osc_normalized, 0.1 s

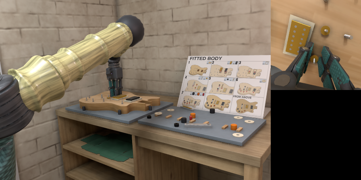R 901 25 959, 0 0 -100, 13 99 0, 24. Camera -277 -815 1257, 84 51 -20, 50 -86 -6

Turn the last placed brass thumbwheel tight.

[-0.001, 0.002, -0.001, 0.000, 0.000, 0.000, 0.71]
